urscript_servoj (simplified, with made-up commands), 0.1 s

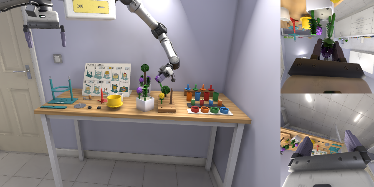R joints 61 43 -65 98 -110 97 -130, 534 -238 477, 0 0 -100, 0 -100 0, 94. L joints -22 54 -17 84 118 -59 -130, 237 392 211, 9 -80 -60, 99 0 16, 31. Torso joints 749. Base. Camera 1245 -190 503, -87 38 -32, 40 92 -1
right: servoj([1.0574, 0.7463, -1.1383, 1.7184, -1.9280, 1.6861, -2.2719])
right: rq_move(0)
left: servoj([-0.3919, 0.9409, -0.2903, 1.4673, 2.0521, -1.0312, -2.2620])
left: rq_move(170)
set_torso([0.749])
set_base([0.000, 0.000, 0.0000])

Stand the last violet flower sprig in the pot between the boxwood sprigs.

right: servoj([1.0560, 0.7466, -1.1391, 1.7174, -1.9296, 1.6842, -2.2731])
left: servoj([-0.3657, 0.8267, -0.2874, 1.3891, 2.2291, -1.1183, -2.2581])
left: rq_move(177)
set_torso([0.750])
